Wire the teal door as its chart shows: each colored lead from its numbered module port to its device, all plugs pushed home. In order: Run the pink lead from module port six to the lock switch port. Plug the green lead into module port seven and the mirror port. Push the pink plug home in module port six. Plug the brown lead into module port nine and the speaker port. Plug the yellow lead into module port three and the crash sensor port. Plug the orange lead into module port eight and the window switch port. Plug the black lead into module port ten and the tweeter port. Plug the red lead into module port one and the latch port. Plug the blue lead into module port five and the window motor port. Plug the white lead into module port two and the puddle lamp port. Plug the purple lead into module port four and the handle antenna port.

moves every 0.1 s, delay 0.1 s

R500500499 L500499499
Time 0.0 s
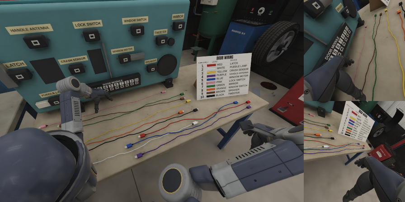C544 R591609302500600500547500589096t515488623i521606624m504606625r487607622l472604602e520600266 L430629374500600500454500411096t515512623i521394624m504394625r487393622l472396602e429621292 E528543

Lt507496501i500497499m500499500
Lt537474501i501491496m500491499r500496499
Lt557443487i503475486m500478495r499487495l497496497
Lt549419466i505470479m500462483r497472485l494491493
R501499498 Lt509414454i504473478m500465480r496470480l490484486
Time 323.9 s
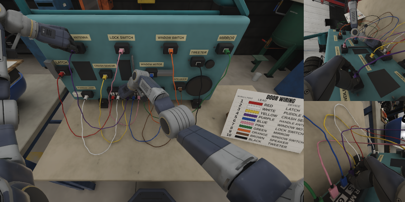C549 R463643384499582557409522466000t528542621i515564626m507545562r490543556l478542551e522587300 L411566381498575566400496501003t516466624i516441625m507455563r490457556l478458551e397567291 E500548

R509499507502502507500 Lt503473489i505526488
R508499507502502506500 Lt502481493i503518493m500500499
R506500507502501501500 Lt501486496i502513496
R504500507502501496500 Lt502483494i503517494
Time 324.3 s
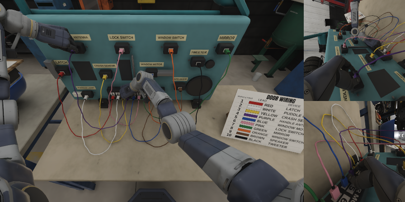C549 R463643384493582557407516466000t527543621i516564626m507545562r490543556l478542551e524592298 L411566381498575566400496501004t516467624i516440625m507455562r490457556l478458551e397567290 E500548

Lt502480492i503520492
R506499507 Lt503477491i504523490m500500501
Lt503474489i505525488
Lt503476491i504523490
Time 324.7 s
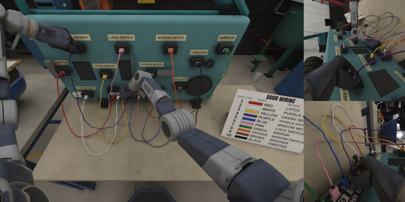C549 R463643384496582557408518466000t528543621i516564626m507545562r490543556l478542551e523590299 L411566381498575566400496501004t517466624i519441626m507455563r490457556l478458551e397567290 E500548

Lt501480493i500519492
Lt502483494i503516494
Lt502479492i503519492
Lt502480493i503518493
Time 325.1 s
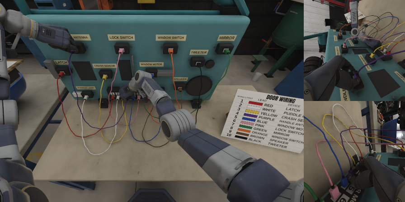C549 R463643384496582557408518466000t528543621i516564626m507545562r490543556l478542551e523590299 L411566381497575566400496501004t517467624i516440625m507455563r490457556l478458551e397567290 E500548

Lt501486495i502513495
hold
R505500506
R504499504 Lt502485495i503515495
R503499502501501500500 Lt502482494i503518494
R502499500500500500500 Lt502481494
R502499499t496512495i503479493 Lt501485495i502515495
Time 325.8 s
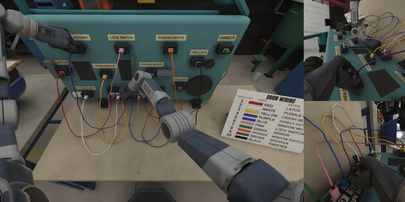C549 R463643383496582556408518466000t527542621i515564626m507545562r490543556l478542551e523591298 L411566381498575566400496501004t517467624i516441625m507455563r490457556l478458551e397567290 E500548

Rt499502499i500496499 Lt502481493i503518493
Rt500499500i500501500 Lt502478492i504521492
Rt500498500i500503500 Lt502475490i504524490
Lt502472488i503526487
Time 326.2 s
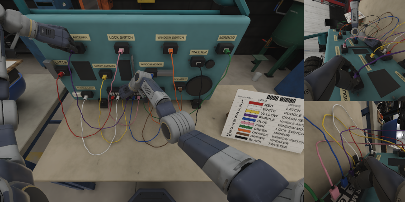C549 R463643383496582557408518466001t528540621i515566626m507545562r490543556l478542551e523591297 L411566380497575566400496501004t518467624i519441626m507455563r490457556l478458551e397567289 E500548

Lt502470486i502529485
hold
hold
R500498497 Lt503470487
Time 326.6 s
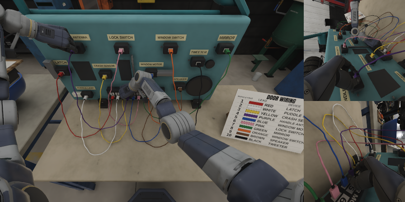C549 R463643383496582557408519466002t528539621i515567626m507545562r490543556l478542551e523592297 L411566380497575566400496501003t518466624i517441625m507455563r490457556l478458551e397567289 E500548

R500495493
R501492488501501501500
R501492486502504503500
R501494486504508506500t495495502i500499500m500499505r500498503l500499501
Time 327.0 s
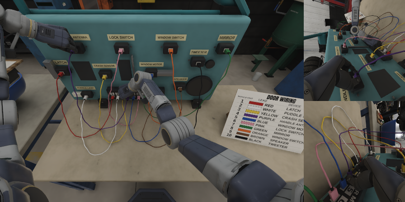C549 R463640379496581558406517469002t527539622i515567626m507545562r490543556l478542551e524600293 L411566380498575566400496501003t518466624i517441625m507455563r490457556l478458551e397567289 E500548

R501498488506512508500t491493502i500498499m500499506r500498506l501498505
R501500490507514509500t491493502m500499508r500499505l500498504
R501501491508514509500t493495501i500498499r500500503l501498504 Lt503471488i504527487
R500501491507513509500i500499500m500501504r500500502l501498503 Lt502479492i502519492m500500499
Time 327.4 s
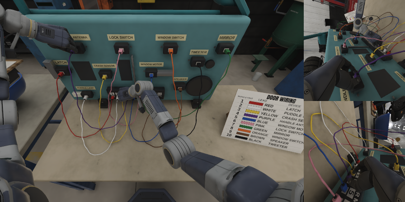C549 R463640375498575567401507489008t518532624i515565625m507543570r490541561l478539555e526614281 L411566380498575566400496501003t518466624i517441625m507455563r490457556l478458551e397567289 E500548

R500501493505510507500m500500502r500500502 Lt502480493
R500500496504507504500t499499500m499500502r500500502l500500502 Lt503477491i504522491
R501500498502503502500m499500502r500500502 Lt503474489i505525489
Rr500500502 Lt503471487i505527487m500500501
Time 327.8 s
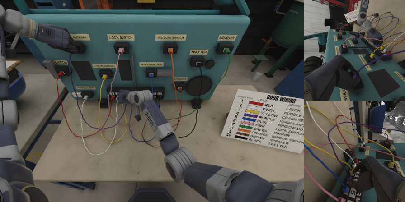C549 R463640373500571571400500500009t516530624i515565625m506543573r490541564l479538558e527619275 L411566380497575566400496501004t517466624i516441625m507455562r490457556l478458551e397567289 E500548

Rm500500501r500500502l500501501 Lt504470487i506529486
hold
R501500501 Lt503470487
R500502504
R500505507
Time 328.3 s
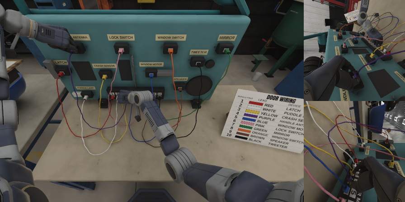C549 R463641374500571571400500500010t516530624i515565625m506543574r490541566l478539559e527618276 L411566380497575566400496501003t517466624i516441625m507455563r490457556l478458551e397567289 E500548

R500507507
R500507507
R500505506
R501503503
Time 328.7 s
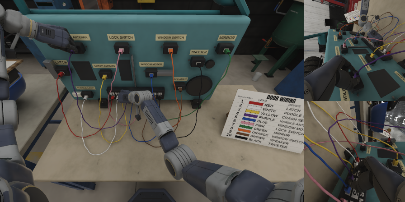C549 R462644378500571571400500500009t516530624i515564625m506543574r490541566l478539559e527616278 L411566380497575566400496501003t517466624i516441625m507455563r490457556l478458551e397567289 E500548

hold
hold
R501500500t500501500i500499500
Rt499503500i500496500
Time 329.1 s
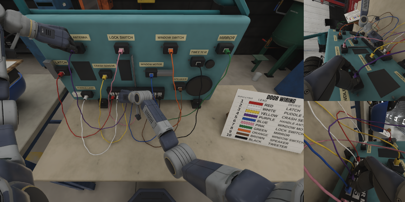C549 R462644378499571571400500500009t516530624i515563625m506543574r490541566l478539559e527616279 L411566380497575566400496501003t517466624i516441625m507455563r490457556l478458551e397567290 E500548

hold
Rt500503500i500502500
Rt500501500i500498499
Rt501507498i502491497m500500498r500500498l501500499
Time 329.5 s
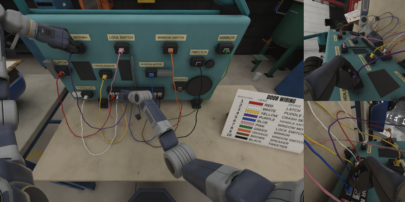C549 R462644378500571571400500500006t515532624i516562625m506544574r490541566l478539559e527616279 L411566380497575566400496501003t517466624i516441625m507455563r490457556l478458551e397567289 E500548

Rt501513496i502484495m500500497r500500497l501500497
Rt501515495i502484495m500500497
Rt501515495m500500497r500500497l501500497
Rt502516495m500500497r500500497
Rm500500497l501501498
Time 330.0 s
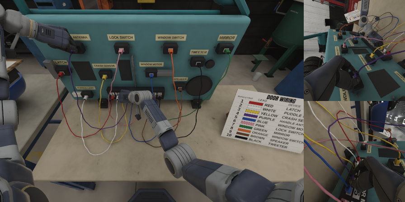C549 R462644378500571571400500500004t515533624i516560625m506544570r490541562l479539556e527616279 L411566380498575566400496501003t517466624i516441625m507455563r490457556l478458551e397567289 E500548

Rm500500497r500500497l500500498
hold
Rm500500497r500501497l500500498
hold
Rt502517494i503483494m500500497r500501498l500501499
R502500500500499500500t503526489i505475489m500501498r500501499l500501499
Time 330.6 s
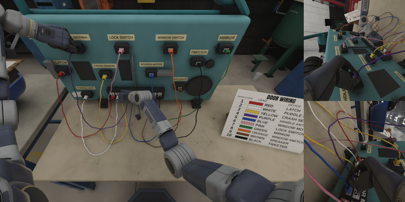C549 R462644378500571571400500500004t515533624i516560625m506544565r490541557l479540552e527616279 L411566380498575566400496501003t517466624i516441625m507455563r490457556l478458551e397567289 E500548

R503500501500497501500t503528488i505473487l500501499
R503500502500497501500t503529487i505471486m500501499r499501499l500501499
R503500504r499501499
R503500506i505471486
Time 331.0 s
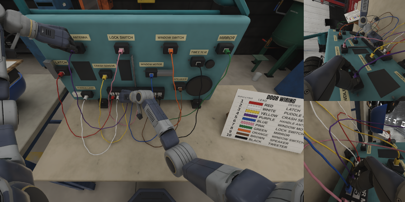C549 R463644379496571570400499496003t516534624i517560625m506545563r490542556l478541551e527616280 L411566380497575566400496501003t517466624i516441625m507455563r490457556l478458551e397567290 E500548

R503500507
R504500509
R504500510
R505500511
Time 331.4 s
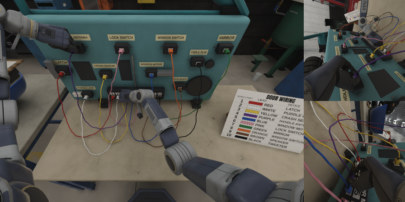C549 R462644380496571570400499495003t517535623i516560625m506545563r490543556l478541551e527615281 L411566381498575566400496501003t517466624i516441625m507455563r490457556l478458551e397567291 E500548

R505500511
R505501511501501499500
R506501511501501498500
R505502509501501499500
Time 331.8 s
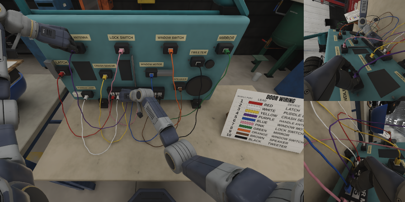C549 R463644381497572570400501495003t518535623i516560625m506545563r490543556l478541551e527614283 L411566381498575566400496501003t517466624i516441625m507455563r490457556l478458551e397567291 E500548

R505501508501501502500 Lt503473489i505526488
R504501507 Lt503470487i506529486
R504500508
hold
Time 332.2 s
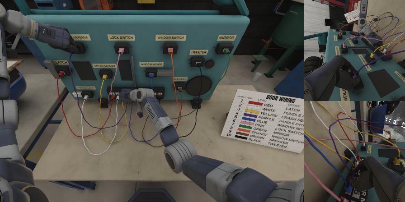C549 R462644381496572570400499495003t517535623i516560625m506545563r490543556l478541551e527614282 L411566381497575566400496501003t517466624i516441625m507455563r490457556l478458551e397567291 E500548

hold
hold
R506501508
hold
R506501508
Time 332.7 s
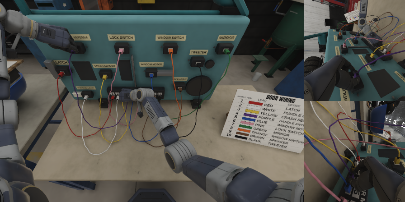C549 R463644381496572570400499495003t517535623i516560625m506545563r490543556l478541551e527614282 L411566381498575566400496501003t517466624i516441625m507455563r490457556l478458551e397567291 E500548

hold
R505502508
R505501508
R504500508
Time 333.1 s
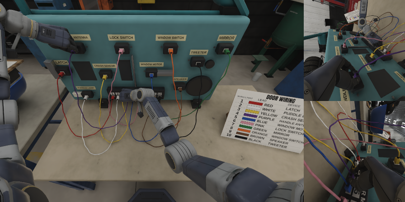C549 R463644381496572570400499495003t517535623i516560625m506545563r490543556l478541551e527614282 L411566381497575566400496501003t517466624i516441625m507455563r490457556l478458551e397567291 E500548

hold
hold
R505501508
hold
hold
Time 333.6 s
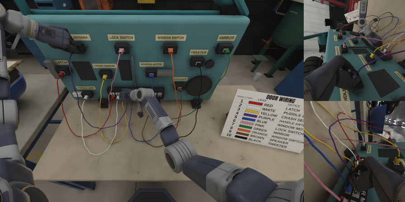C549 R463644381496572570400499495003t517535623i516560625m506545563r490543556l478541551e527614283 L411566381498575566400496501003t517466624i516441625m507455563r490457556l478458551e397567291 E500548

R503500504
R502500500
R501500498 Lt503473489i505526488
R501500497 Lt503472488i505527487
